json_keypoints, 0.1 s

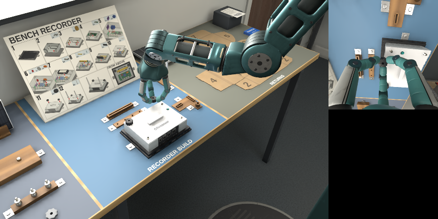R 490 155 883, 0 0 -100, -91 41 0, 18, tips 0 -18 152, 15 8 152, -15 8 152. Base. Camera -103 643 1486, 56 -51 -65, -67 -74 1
{"arm": {"points": [490.2, 154.4, 1002.7, 507.7, 146.9, 882.7, 473.3, 162.4, 882.6], "thumb": [0.0, -17.7, 151.9], "index": [14.6, 8.4, 152.0], "middle": [-14.6, 8.5, 151.7]}, "base": [0.0, 0.0, 0.000]}

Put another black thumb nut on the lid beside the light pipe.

{"arm": {"points": [474.8, 136.5, 1002.7, 483.7, 129.4, 882.6, 464.8, 142.8, 882.7], "thumb": [0.0, -8.4, 147.9], "index": [5.5, 0.4, 146.9], "middle": [-6.6, -0.6, 146.7]}, "base": [0.1, 0.0, 0.000]}
